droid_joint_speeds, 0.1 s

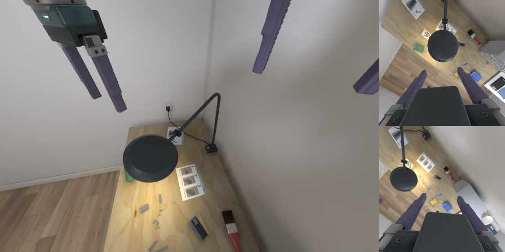R joints 94 2 -81 75 -89 99 -107, 348 17 1527, 0 0 -100, 0 -100 0, 80. L joints 37 78 -40 120 80 -93 38, 267 314 1437, 0 0 -100, 0 -100 0, 80. Torso joints 1080. Camera 169 46 1571, 61 40 -68, 55 -84 0

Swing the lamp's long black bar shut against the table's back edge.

[-0.03, 0.01, -0.03, 0.02, -0.01, -0.04, 0.01, 0.00, 0.04, 0.01, -0.12, -0.01, -0.03, 0.08, 0.00, 0.00, -0.101]
